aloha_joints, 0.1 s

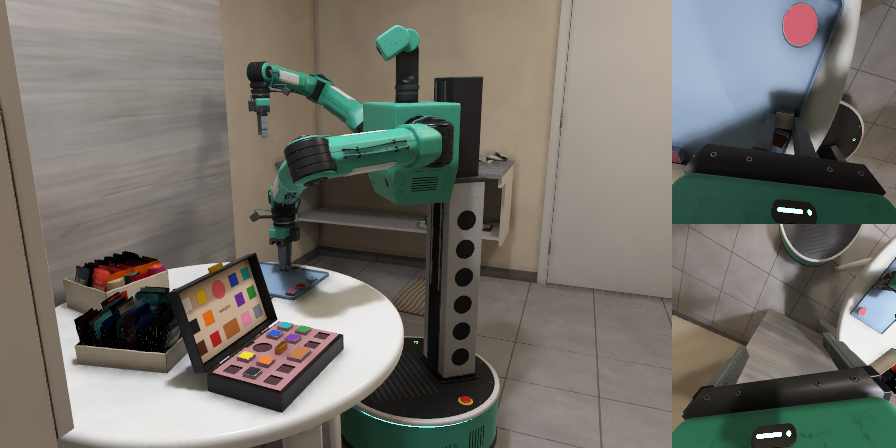R joints 140 63 -117 114 -63 98 -132, 468 -340 1107, 0 0 -100, 0 100 0, 110. L joints 90 25 -115 113 -101 67 57, 461 63 745, 0 0 -100, -55 -83 0, 25. Torso joints 551. Base. Camera 666 1563 1258, -23 -94 -25, -97 24 -1
[1.565, 0.440, -2.003, 1.979, -1.767, 1.177, 0.995, 0.23, 2.437, 1.097, -2.045, 1.992, -1.107, 1.708, -2.306, 1.00, 0.551, 0.000, 0.000, 0.000]

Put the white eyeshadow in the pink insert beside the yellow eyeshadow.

[1.568, 0.441, -2.001, 1.981, -1.764, 1.178, 0.994, 0.18, 2.437, 1.097, -2.045, 1.992, -1.107, 1.708, -2.306, 1.00, 0.551, 0.000, 0.000, 0.000]
